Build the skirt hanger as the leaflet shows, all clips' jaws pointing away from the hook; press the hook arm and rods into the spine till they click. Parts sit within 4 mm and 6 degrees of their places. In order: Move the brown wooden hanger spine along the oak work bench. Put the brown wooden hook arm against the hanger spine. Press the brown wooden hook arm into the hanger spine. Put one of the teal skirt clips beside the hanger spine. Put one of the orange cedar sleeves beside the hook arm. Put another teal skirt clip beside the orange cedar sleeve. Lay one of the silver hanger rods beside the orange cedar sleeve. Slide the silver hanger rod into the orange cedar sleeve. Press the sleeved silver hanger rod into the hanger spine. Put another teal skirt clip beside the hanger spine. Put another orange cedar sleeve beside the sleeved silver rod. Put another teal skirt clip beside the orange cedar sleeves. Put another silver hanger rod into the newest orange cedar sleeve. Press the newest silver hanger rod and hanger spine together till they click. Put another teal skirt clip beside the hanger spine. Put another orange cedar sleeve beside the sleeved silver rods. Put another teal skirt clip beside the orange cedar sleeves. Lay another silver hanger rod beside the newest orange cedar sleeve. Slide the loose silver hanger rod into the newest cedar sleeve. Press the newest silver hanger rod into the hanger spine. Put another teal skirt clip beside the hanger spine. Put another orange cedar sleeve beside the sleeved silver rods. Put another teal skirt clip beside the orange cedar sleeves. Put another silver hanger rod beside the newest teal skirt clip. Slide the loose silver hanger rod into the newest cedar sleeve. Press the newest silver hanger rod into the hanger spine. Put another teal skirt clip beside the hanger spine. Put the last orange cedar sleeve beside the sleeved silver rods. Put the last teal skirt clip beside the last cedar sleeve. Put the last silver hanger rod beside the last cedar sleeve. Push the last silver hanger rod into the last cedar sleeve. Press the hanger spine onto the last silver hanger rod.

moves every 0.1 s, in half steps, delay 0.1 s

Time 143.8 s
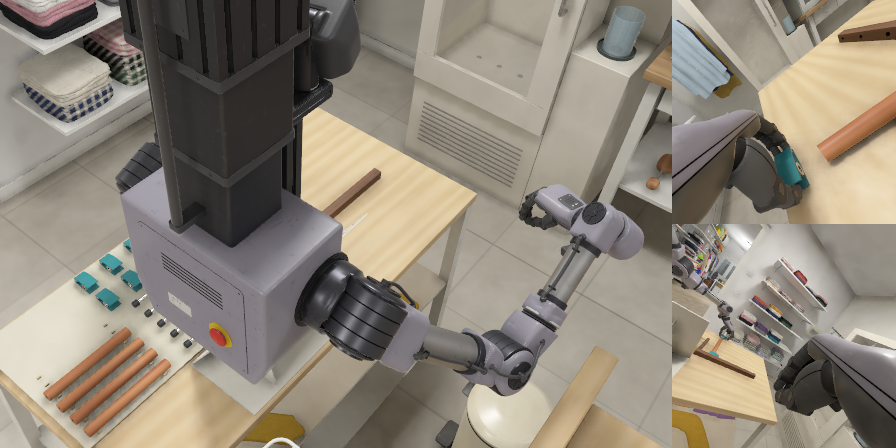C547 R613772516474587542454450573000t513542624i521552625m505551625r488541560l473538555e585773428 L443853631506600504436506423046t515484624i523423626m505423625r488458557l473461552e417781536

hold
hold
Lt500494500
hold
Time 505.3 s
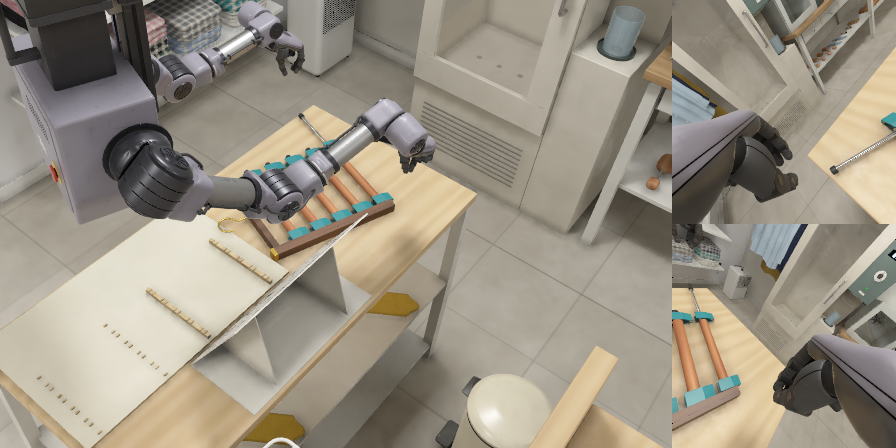C547 R558807589500600503544497590000t515541624i521551625m505549625r488541560l473539555e482773525 L483818702500600500417500444018t515470624i522436626m505437625r489460566l473462559e412775626

R493558510496504498500 L513500496
R497518503
hold
hold
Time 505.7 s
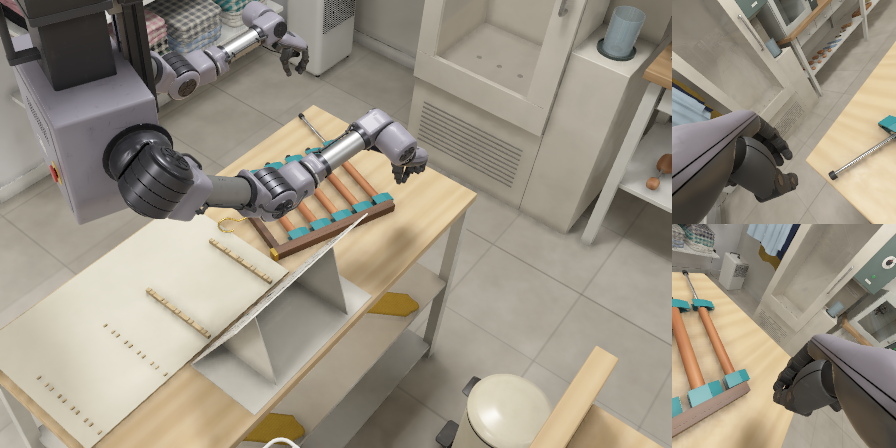C547 R556817591500600500547500588000t515541624i521551625m505549625r488541560l473539555e478774527 L485818702500600500416500446018t515470624i522437626m505437625r489460566l473462559e415772626

hold
hold
L500500503
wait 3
R500504500 L500504500
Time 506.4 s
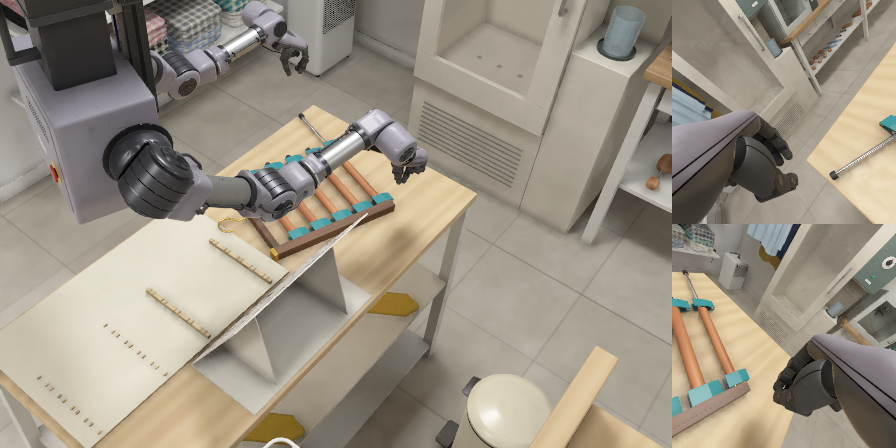C547 R556817590500600500547500588000t515541624i521551625m505549625r488541560l473539555e478774527 L485818702500600500416500446018t515470624i522437626m505437625r489460566l473462559e415772626

R500514500e501512501 L501514501e499514501
R500530500e501530501 L500530500e499530501
R500542500e500538500 L499542499e499540501
R500552500e501540499 L500552500e500542500
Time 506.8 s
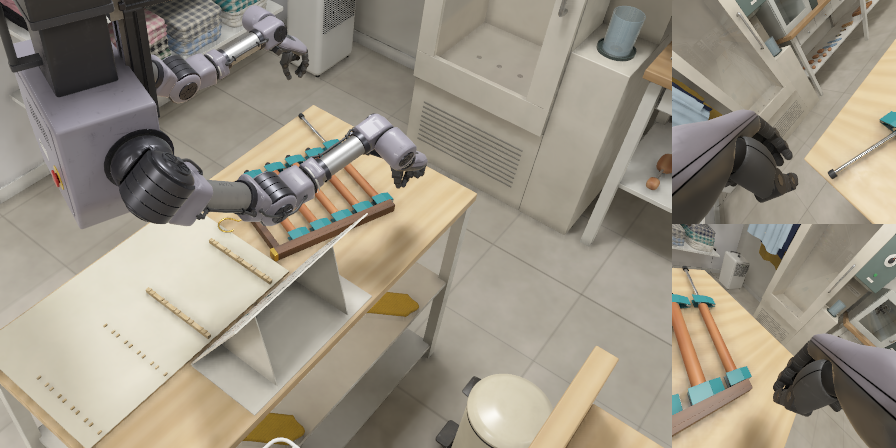C547 R556822591500600500547500588000t515541624i521551625m505549625r488541560l473539555e478777527 L485823702500600500416500446018t515470624i522437626m505437625r489460566l473462559e415775626

R500548500e500540500 L501548501e500540500
R500542500e500542500 L500542500e500542500
R500538500e500540500 L500538500e497542500
R500540500e500538500 L500538500e499540501
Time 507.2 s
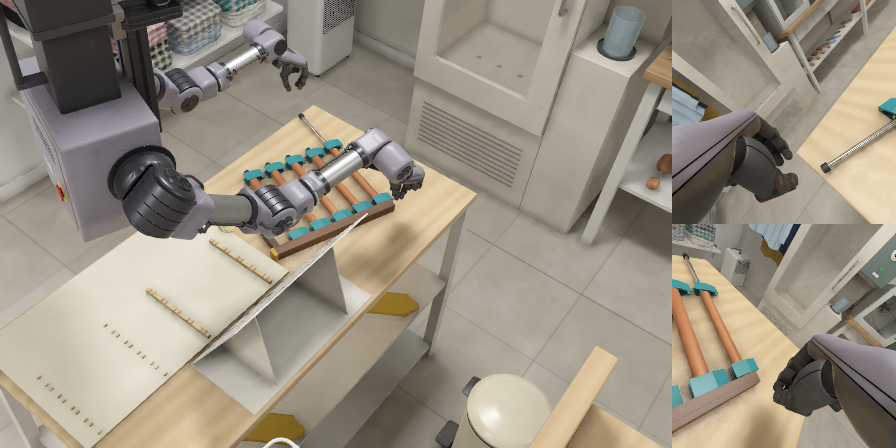C547 R556832590500600500547500588000t515541624i521551625m505549625r488541560l473539555e478786527 L485833702500600500416500446018t515470624i522437626m505437625r489460566l473462559e415784626

R500540500e500538500 L500538500e499540501
R500538500e500540500 L500538500e499542501
R500536500e500540500 L500538500e499540501
R500534500e501540501 L500534500e499542501
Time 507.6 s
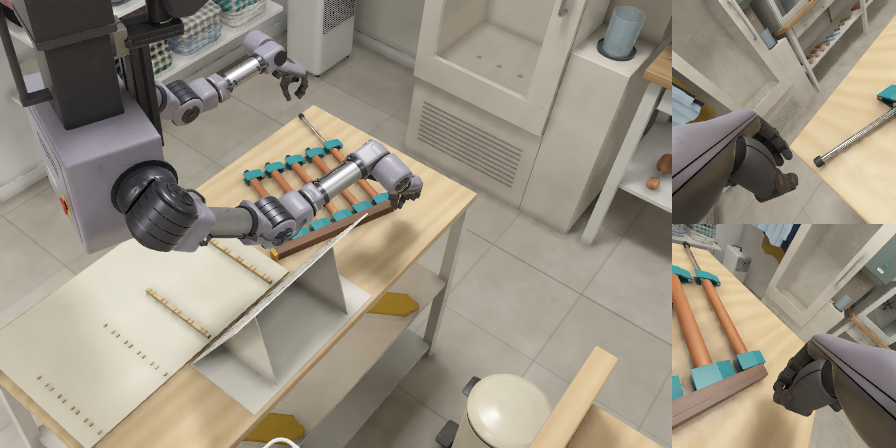C547 R556841590500600500547500588000t515541624i521551625m505549625r488541560l473539555e478795527 L485841702500600500416500446018t515470624i522437626m505437625r489460566l473462559e415793626

R500522500e501532501 L500522500e499534501
hold
hold
hold
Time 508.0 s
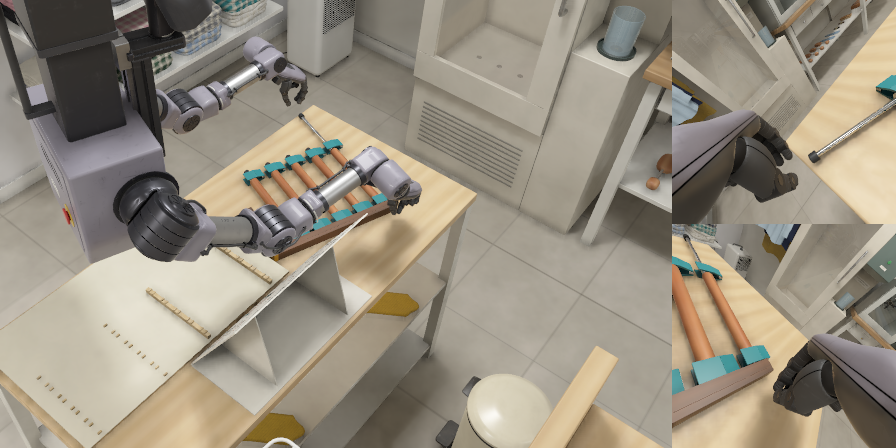C547 R556844591500600500547500588000t515541624i521551625m505549625r488541560l473539555e478801527 L485845702500600500416500446018t515470624i522436626m505437625r489460566l473462559e415800626

hold
hold
R500512500 L501514499t500498500i500504499m500502500
R499524501 L503528500500502500500t500495500i499506499m500504500
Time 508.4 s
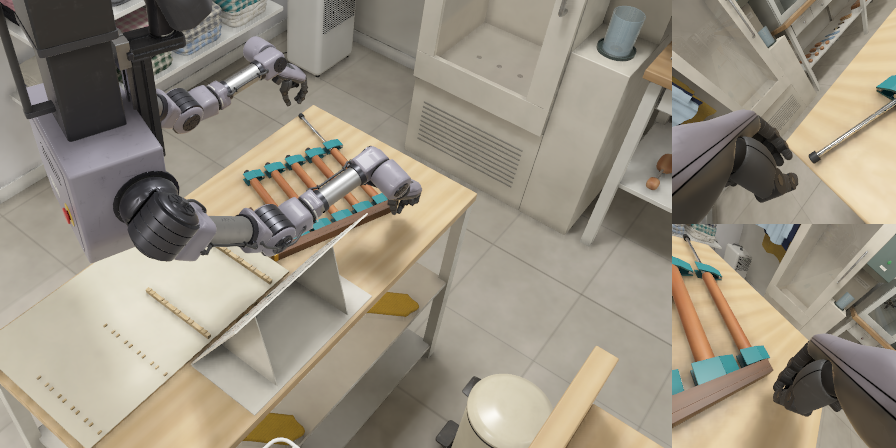C547 R556845591500600500547500588000t515541624i521551625m505549625r488541560l473539555e478801527 L485846702500600500416500446018t515470624i522437626m505437625r489460566l473462559e415800626

R497528500 L501534499m500504500
R500526500 L503530497t500496500i500504500m500505500
R500526500 L507524490t500496500i500503500m500505500
R500524503 L512516483t499496500i500503500m500505500
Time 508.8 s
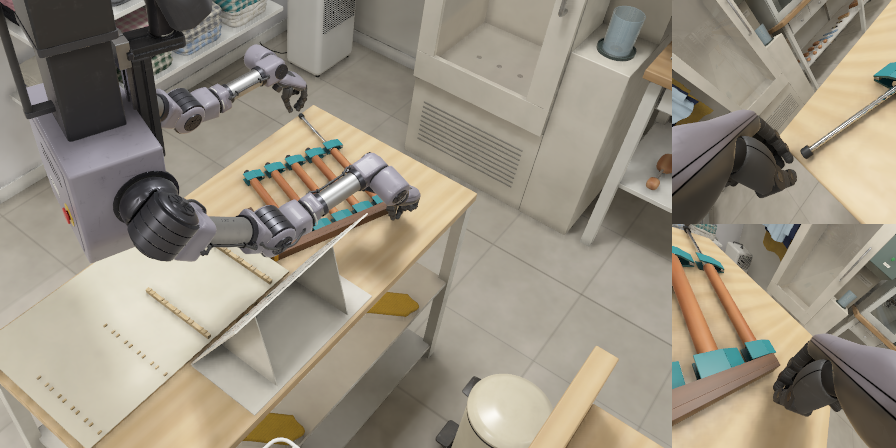C547 R556851591500600500547500588000t515541624i521551625m505549625r488541560l473539555e478801526 L485852702500600500415500447007t516465624i521443625m505442625r489460566l473462559e416799626

R497516506 L518508472t499496500i500504500m500505500
R496506507 L525500460t500496500i500504500m500505500
R494500508 L532498447t500496500i500504500m500504500
R496500507 L538500439t501496499i500501500m500502499
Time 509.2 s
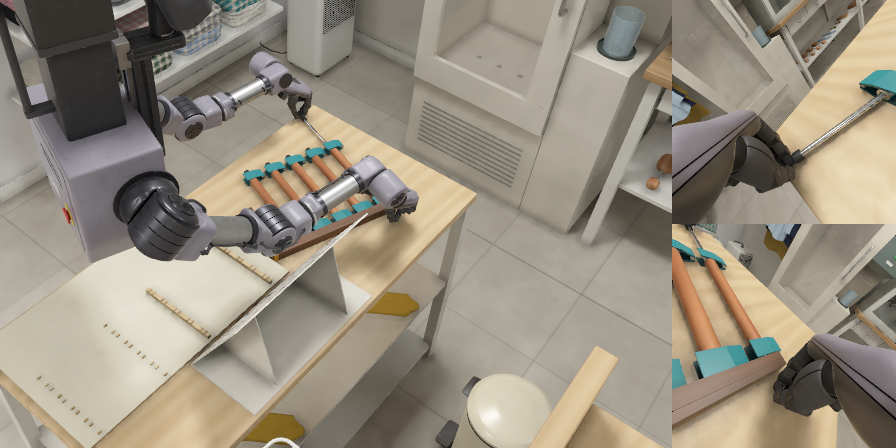C547 R555854592500600500547500588000t515541624i521551625m505549625r488541560l473539555e478801527 L491853693500600500415500447000t515460624i521447625m505448625r489460566l473462559e418804620

L543500435499500499500t502485494i499507497m500507496r500500498l500500498
L540500437t503473487i499514494m500512493r500500497
L529500453t502481492i499510496m500509496l500500497
L518500469t501491497i500506498m500503499r500500497
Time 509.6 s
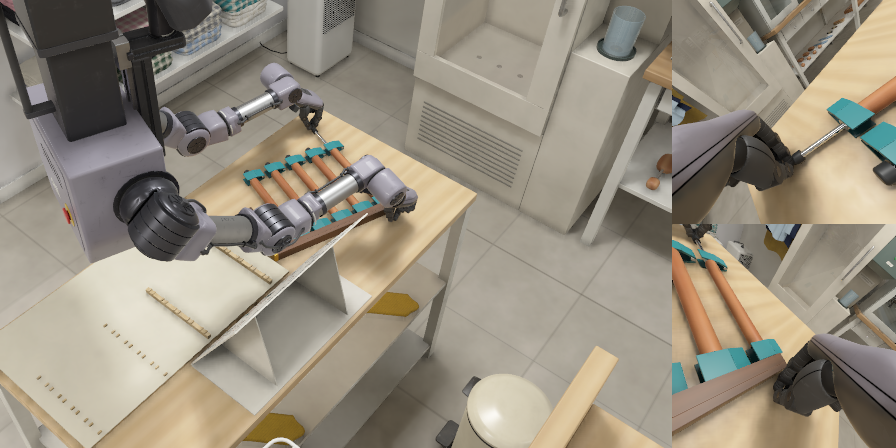C547 R555854593500600500547500588000t515541624i521551625m505549625r488541560l473539555e478801527 L499853681500600500415500447000t515455623i521448625m505452624r489460563l473462558e421807613

L512498480t501499500i500502499m500499501r500500497l500500498
L509500486t500499500l500500498
L506502492i500501499r500499498l500500498
L503500497t500498499i500502500l500499498
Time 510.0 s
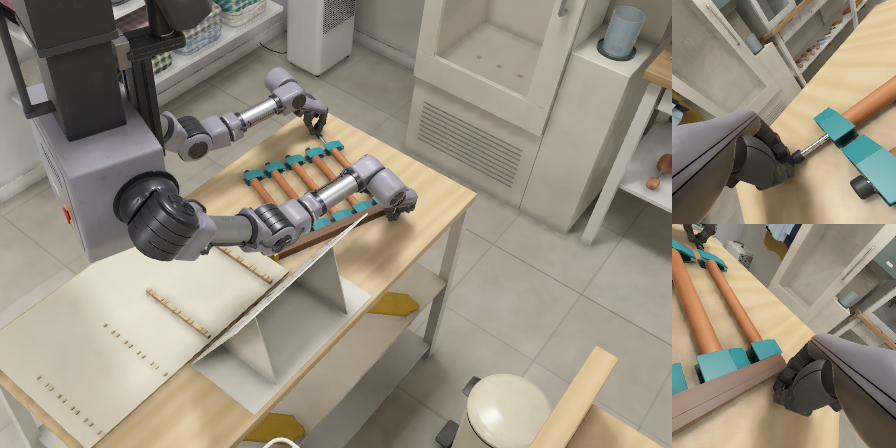C547 R555854593500600500547500588000t515541624i521551625m505549625r488541560l473539555e478801527 L501853677500600500415500447000t515457624i521447625m505450625r489460560l473462555e422808609

Ll500499499
Ll500499500
Lr500500501l500500501
Li500502499
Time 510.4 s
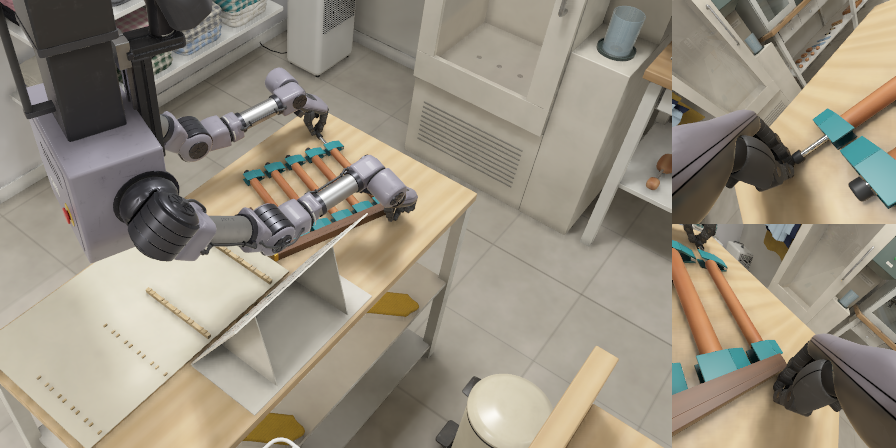C547 R555854593500600500547500588000t515541624i521551625m505549625r488541560l473539555e478801527 L502853677500600500415500447000t515458624i521447626m505450625r488459560l473461554e423808609

Lt500497499
hold
Li500502499
hold
hold
Li500503499
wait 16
L509500486
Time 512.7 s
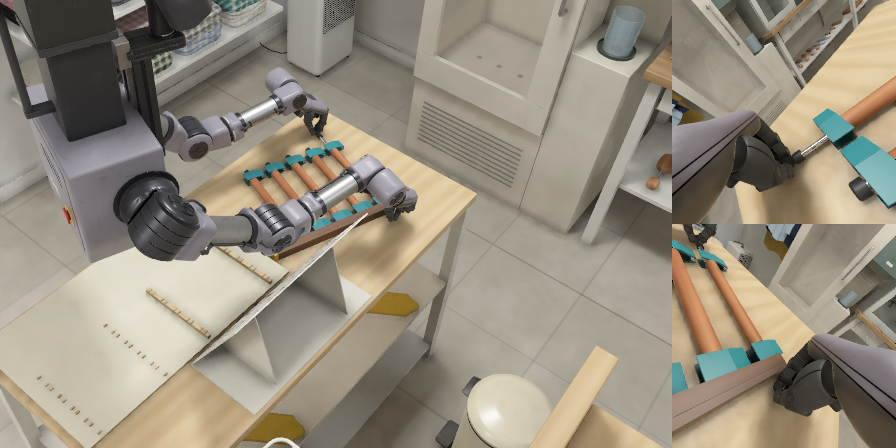C547 R555854593500600500547500588000t515541624i521551625m505549625r488541560l473539555e478801527 L502853677500600500415500447000t515458624i521447625m505450625r488459560l473461555e422808609

L518500472
L516502471
L512500478
L509500486
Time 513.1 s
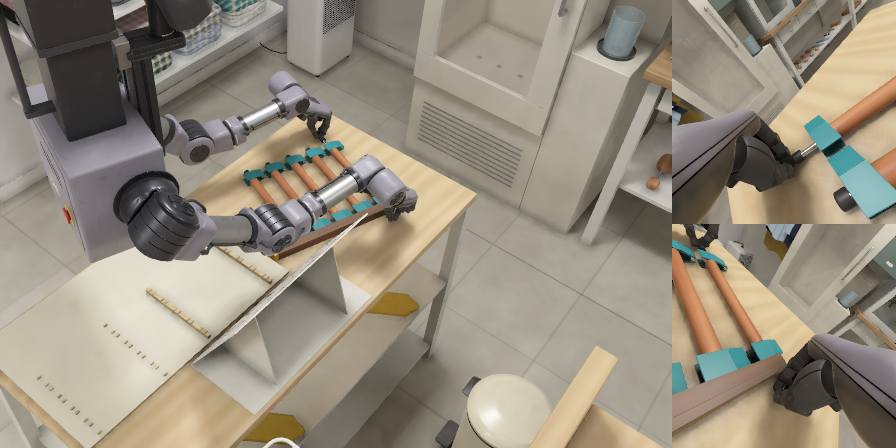C547 R555854592500600500547500588000t515541624i521551625m505549625r488541560l473539555e478801527 L505853671500600500415500447000t515458624i521447625m505450625r488459560l473461555e424809605

L507500487
L506500489
L504502493
hold
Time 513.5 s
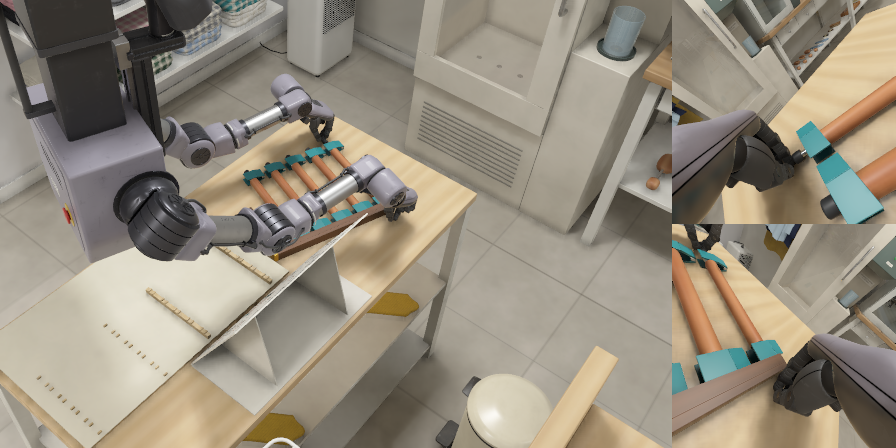C547 R555854593500600500547500588000t515541624i521551625m505549625r488541560l473539555e478801527 L506853669500600500415500447000t515458624i521447625m505450625r488459560l473461555e425809604

hold
hold
R497500506 L504500493
R493500513 L507498487
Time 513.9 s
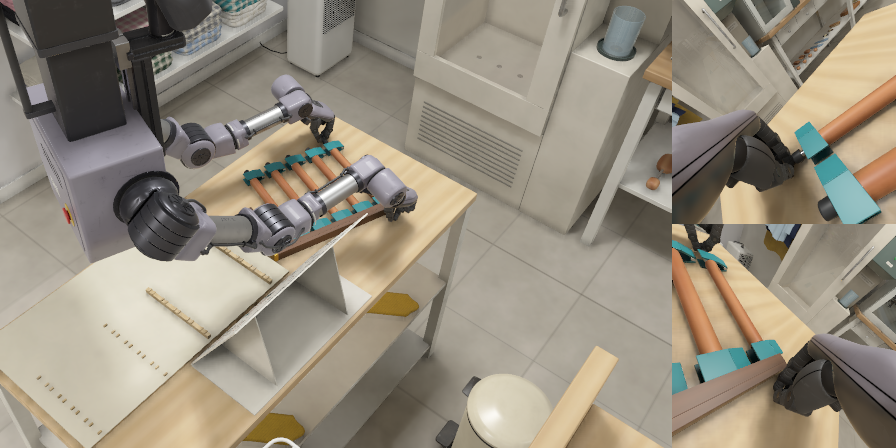C547 R555854593500600500547500588000t515541624i521551625m505549625r488541560l473539555e478801527 L506853669500600500415500447000t515458624i521447625m505450625r488459560l473461555e425809604

R491498514 L510500485
R490500515 L510500485
R487500518i500499500 L512500480
R484500518t501504499 L512502478
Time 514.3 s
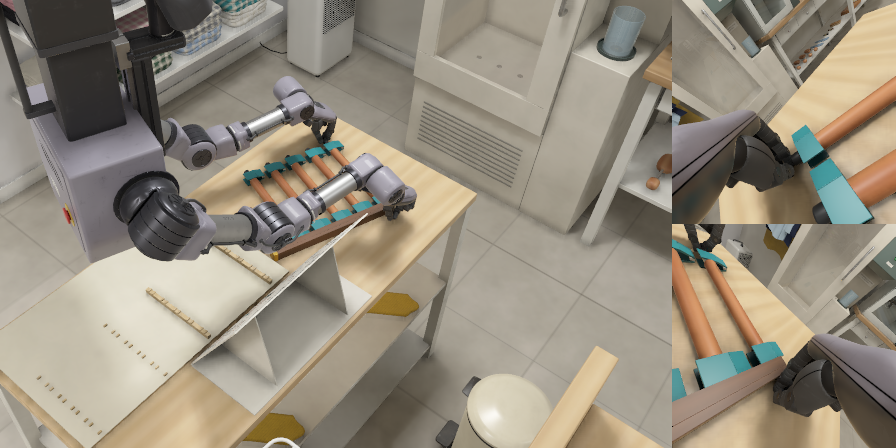C547 R554854594501600499547500588000t514539625i520547624m505548624r488541560l473539555e477800528 L508853667500600501416500446000t515458624i521448625m505450625r488459560l473461555e426809602

R483500519 L513502476
R482500522i500503501 L513502476
hold
Rt501506498
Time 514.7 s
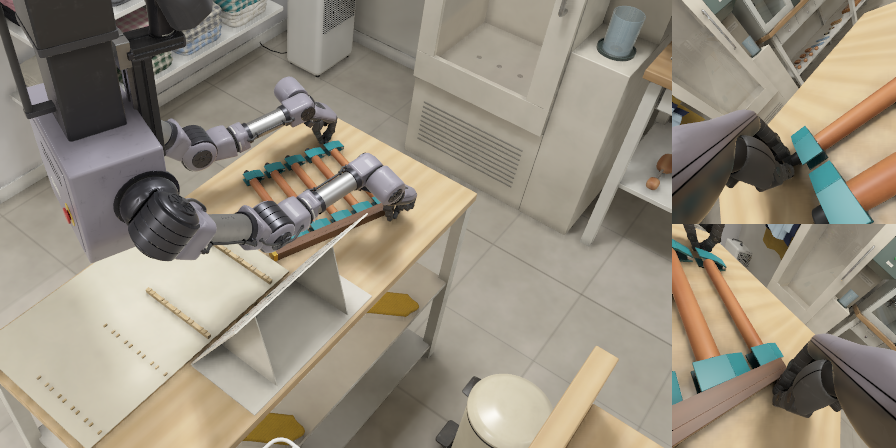C547 R554854594501600499547500588000t514537625i520545623m505548624r488541560l473539555e477800529 L508853667499600501416500446000t515458624i521448625m505450625r488459560l473461555e426809601

Ri500505501 L513502476
Rt501506498
R481498518t502506498i501506501 L512502478
R484500512t502506498 L506502486
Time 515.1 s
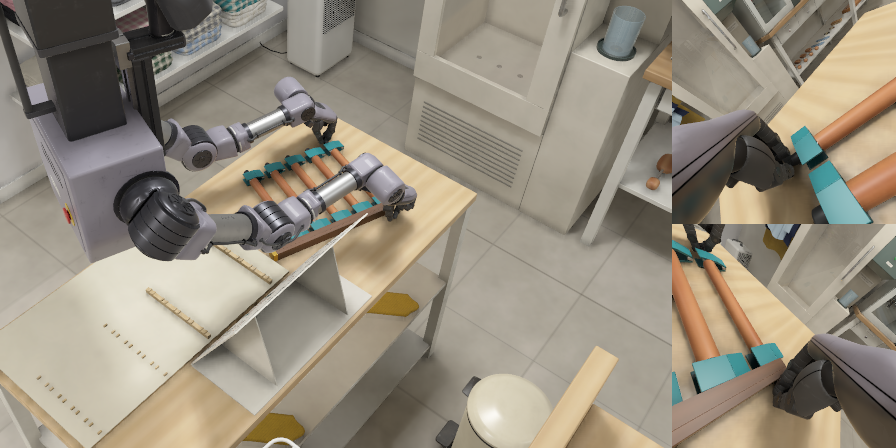C547 R554854594501600500547500588000t513536625i520544622m505548624r488541560l473539555e477800528 L508853667499600501416500446000t515458624i521448625m505450625r488459560l473461555e426809601

R490500507i501507502 L502502496
R494500500500498503500 L496502504
R502500493t501504499 L493502513
R507502487 L487502518500502500500
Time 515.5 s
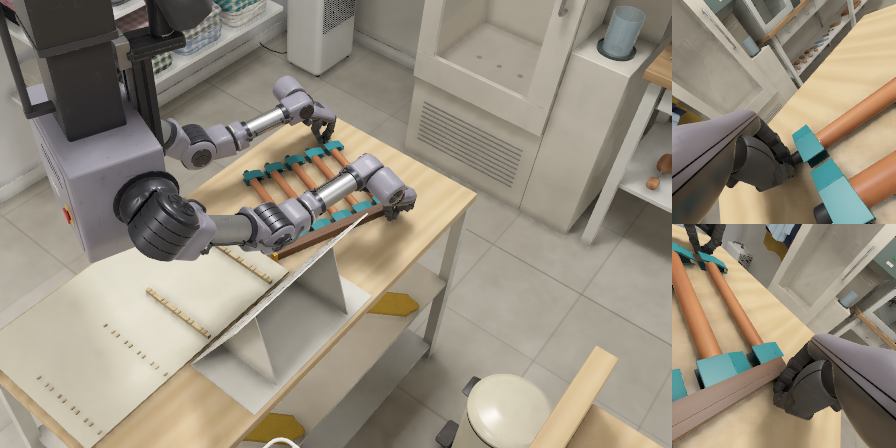C547 R554853593500600500547500588000t514538624i521549623m505548624r488541560l473539555e477801528 L507853668500600500415500447000t515458624i521447625m505450625r488459560l473461555e426809603

R510500485 L487500521
R507500487 L491500514
Rt501503500
hold
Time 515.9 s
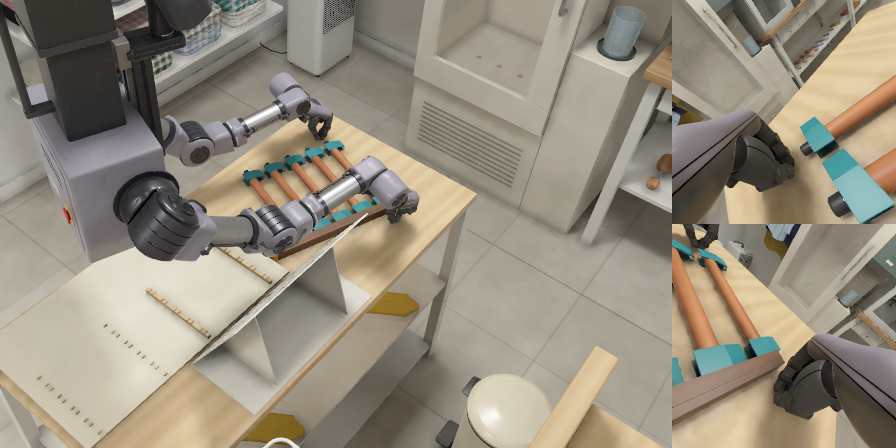C547 R556854591500600500547500589000t514539624i521551624m505549624r488541560l473539555e478801527 L505853671500600500415500447000t515458624i521447625m505450625r488459560l473461555e424809605

R500500500
Rt500503499i500499500
Rt500503499
L500498500i500502499
R500492500e500494500 L500492500e500492500
R500478500e500480500 L500478500e500478500
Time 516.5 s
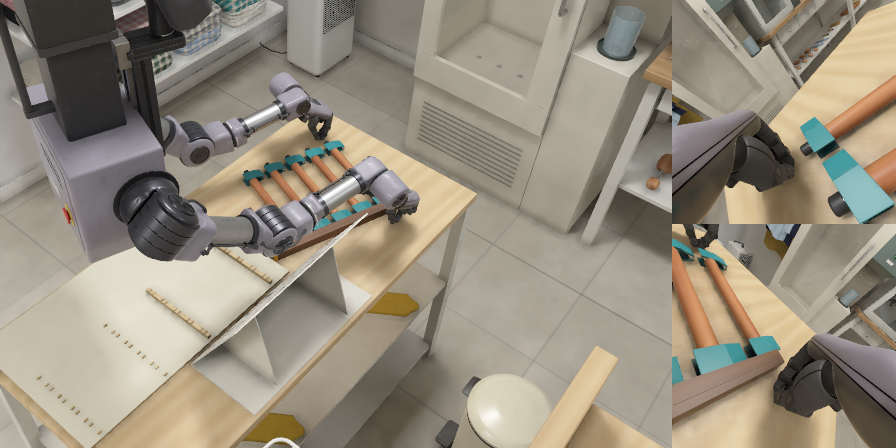C547 R556853591500600500547500589000t514539624i521551624m505549625r488541560l473539555e478801526 L505853671500600500415500447000t515458624i521447625m505450625r488459560l473461555e424809605

R500464500t500504500i500498500e500466500 L501464501e500464500
R500454500e499460501 L501454501e500460500
R500450500e499460501 L500450500e500458500
R500454500t500504499i500498499e499460501 L499454501e500460500
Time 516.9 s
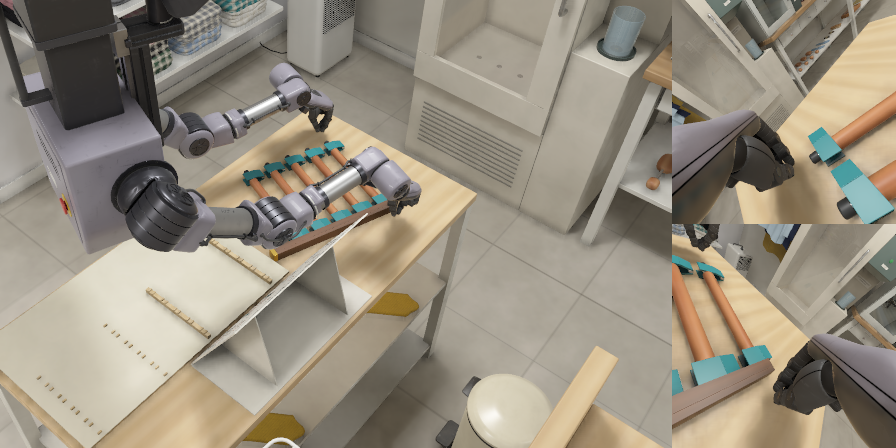C547 R556844591500600500547500589000t513540625i521550625m505549625r488541560l473539555e478795526 L505844671500600500415500447000t515458624i521447625m505450625r488459560l473461555e424802605

R500458500r500500501e500460500 L500460500e500460500
R500464500e500460500 L500464500e500462500
R500462500e500460500 L500462500e500460500
R500462500e500460500 L500462500e500460500
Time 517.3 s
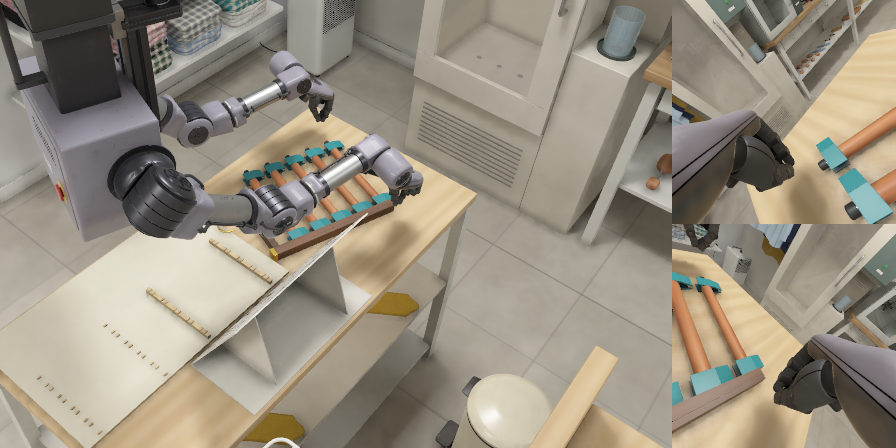C547 R556834591500600500547500589000t513540625i521550625m505549625r488541561l473539555e478784527 L505834671500600500415500447000t515458624i521447625m505450625r488459560l473461555e424791605

R500460500e500460500 L500460500e500460500
R500464500e500460500 L500462500e500460500
R500472500e500460500 L500472500e499460499
R500488500e500476500 L500488500e499476499
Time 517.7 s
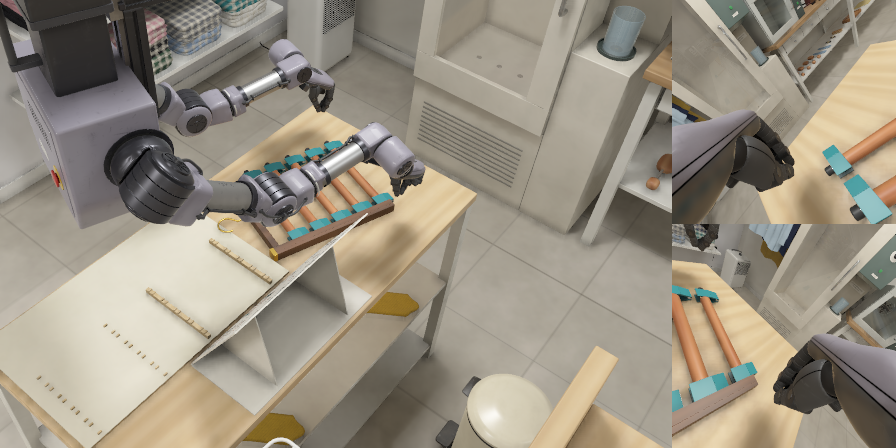C547 R556827591500600500547500589000t513540625i521550625m505549625r488541561l473539555e478777527 L505827671500600500415500447000t515458624i521447625m505450625r488459560l473461555e424784605

hold
hold
hold
hold
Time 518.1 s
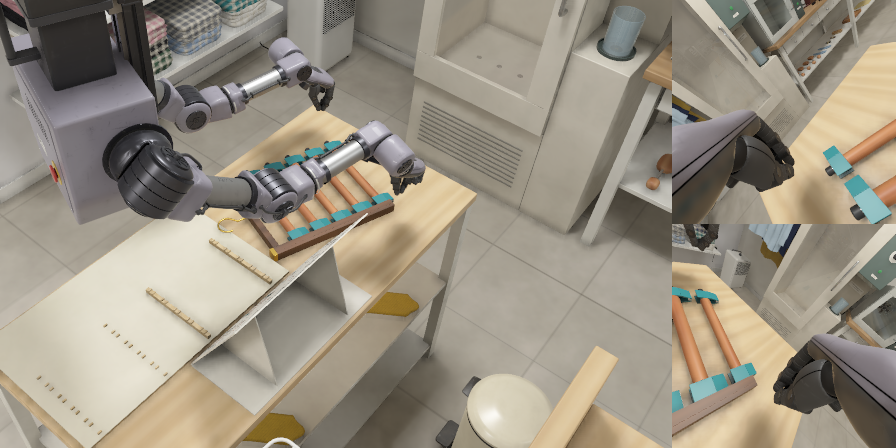C547 R556826591500600500547500589000t513540625i521550625m505549625r488541561l473539555e478774526 L505826671500600500415500447000t515458624i521447625m505450625r488459560l473461555e424781605

R501454499 L492486494
R504412496t500497500i500504501m500505501 L482474487t500503501i500497501m500494501r500500501l500500501
R510400488504496499500t500482501i502517502m500517501r500499503l500499502 L479470484t500519502i501487502m500483502r500501503l500501503
R518406475507490499500t500471501i503532501m500533501r500499505l500499504 L481470485t500529502i503471501m500466502r500501505l500501504
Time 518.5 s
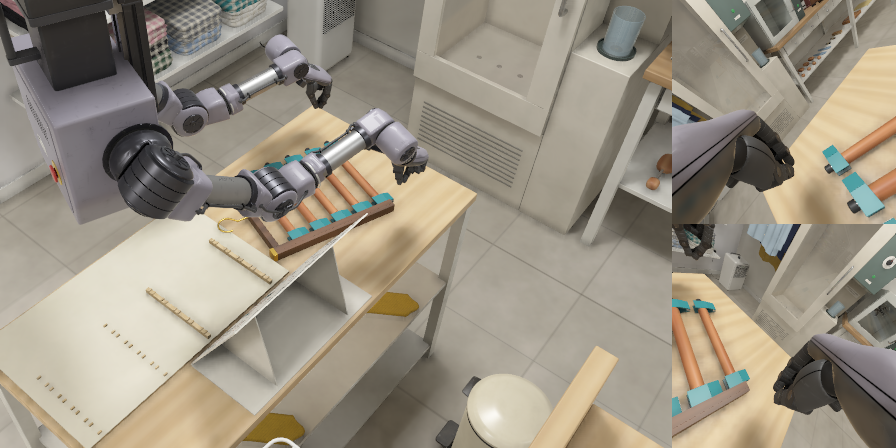C547 R556814590500600501546499589000t513539625i521552625m505552625r488541561l473539555e478773527 L502822670501600500415501447000t515459624i521446626m505448625r489459561l473461555e422783604

R531420457513482499500t500471500i502526500m500527500l500499504 L482470484t500530500i502475500m500474500r500501505l500501504
R545428443518476499500t501482499i502519499m500520499 L482470484i502483499m500481499r500500503
R548438435521472499500i501509499 L482470484i501491499
R548442435523472498500 L481470485m500496499
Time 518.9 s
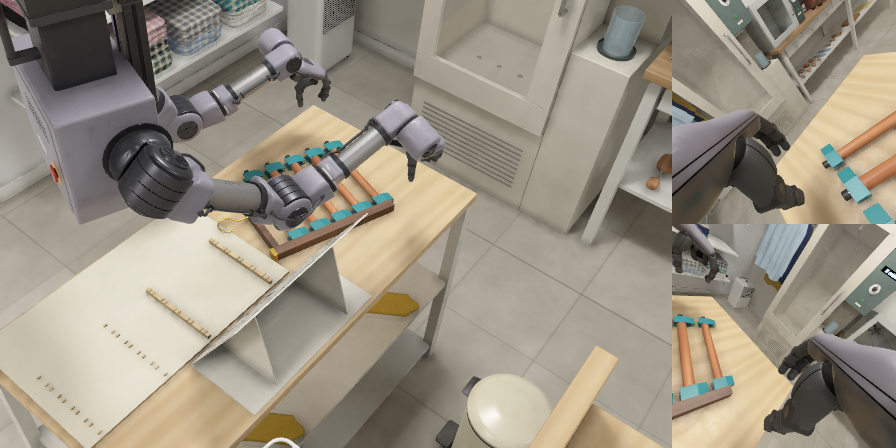C547 R565795579501599514530487594060t514509625i524583625m505584625r489540566l473537559e490772516 L498815666501600500415501447058t515490625i524418626m505416626r489460566l473463559e419787601

R550444433523472498500m500502500 L479470487
R551444432523470498500t501500499 L481470485
R550444433523472498500 L482470484
R543446435523472498500 L482472484
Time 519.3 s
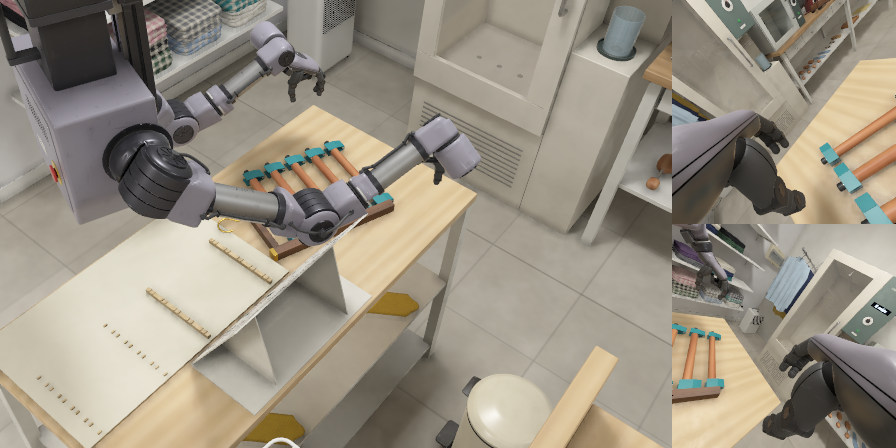C547 R575785567499596528511472595062t515508625i524586625m505586625r489540566l473537559e501766505 L494809663501600500415501447062t515492625i524415626m505415625r489460566l473463559e417789600

R521450433523472498500 L481470485
R495456433523474498500 L481470485
R458470441518478499500 L478470485
R425486450513482499500 L478472485
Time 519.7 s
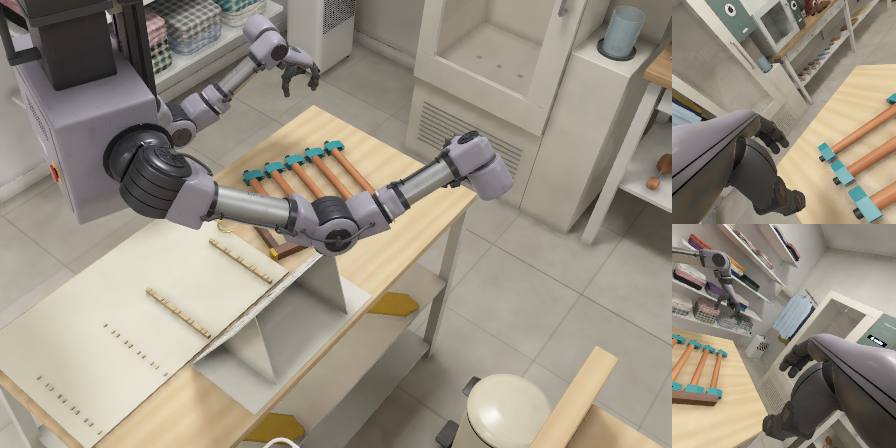C547 R577773554494590543491457590062t515508624i524586625m505586625r489540566l473537559e510758492 L489802659501600500415501447062t515492625i524415626m505415625r489460566l473463559e415790599

R406496460511486500500 L478472485
R406498468510488502500 L482472487
R440500480 L490482490
R479502495
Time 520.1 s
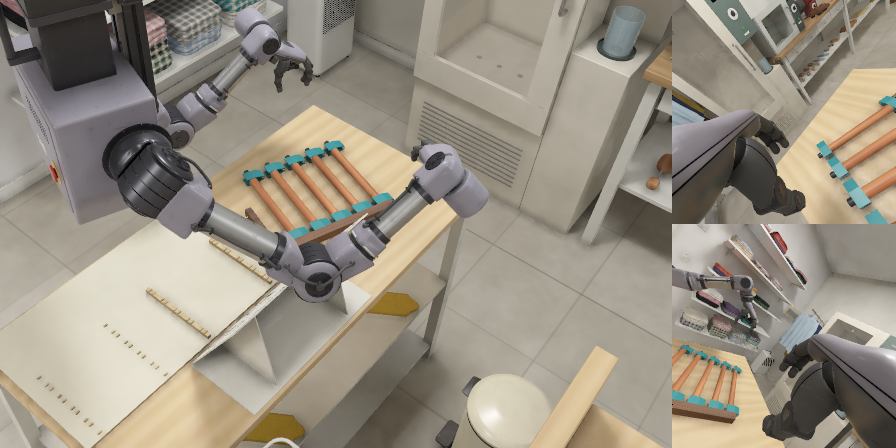C547 R558772545490587548482451585063t515508624i524586625m505586625r489540566l473537559e503772474 L485796656501600500415500447062t515492625i524415626m505415625r489460566l473463559e414791598

L501498501
hold
hold
R500500500
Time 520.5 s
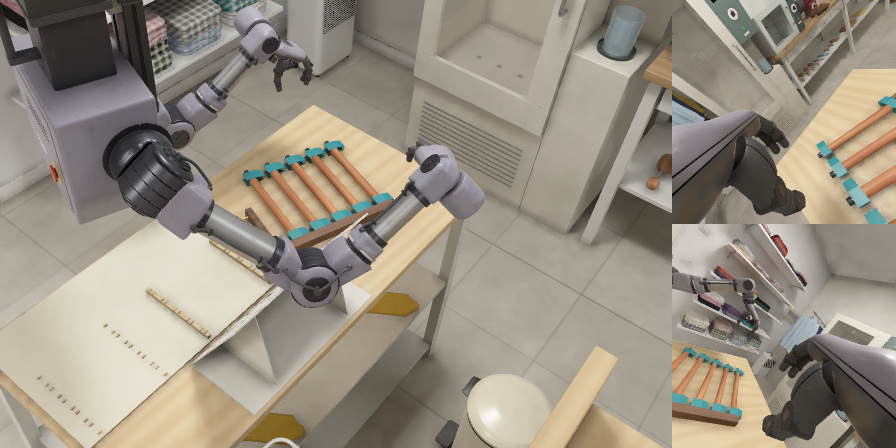C547 R557772545489587549482450585063t515508624i524586625m505586625r489540566l473537559e501773472 L485796656500600500415500447062t515492625i524415626m505415625r489460566l473463559e414791598

hold
hold
hold
hold
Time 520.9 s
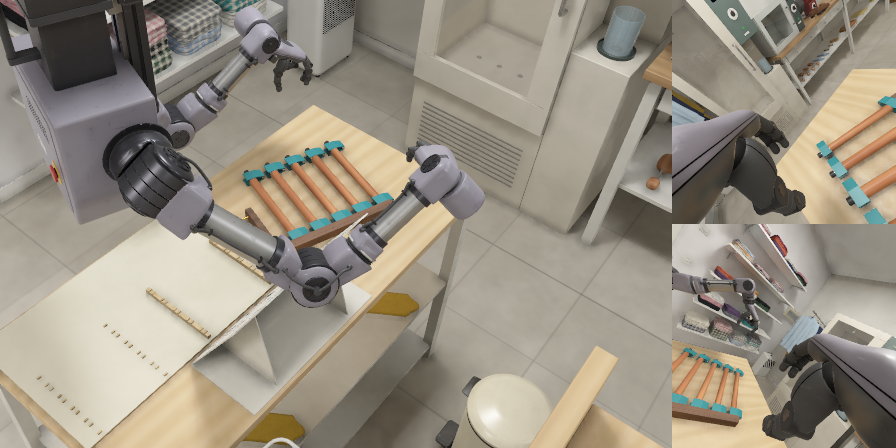C547 R557772545489587549483450585063t515508624i524586625m505586625r489540566l473537559e501773472 L485796656500600500415500447062t515492625i524415626m505415625r489460566l473463559e414791598

hold
hold
hold
hold
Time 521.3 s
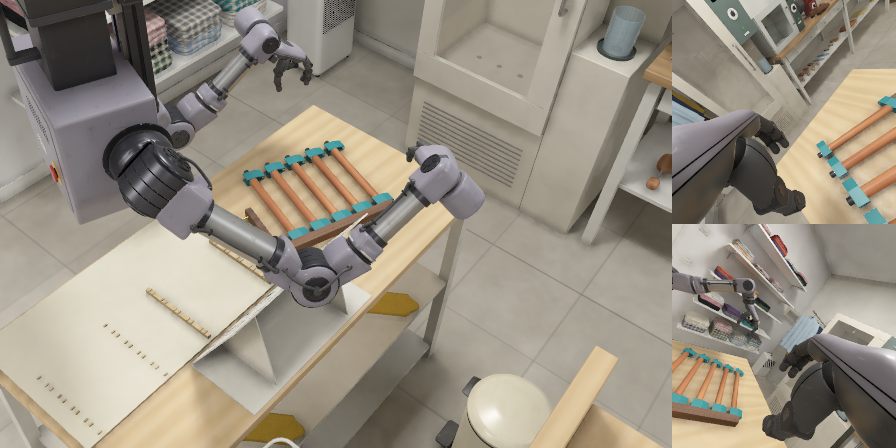C547 R557772545489587549483450585063t515508624i524586625m505586625r489540566l473537559e501773472 L485796656500600500415500447062t515492625i524415626m505415625r489460566l473463559e414791598

done
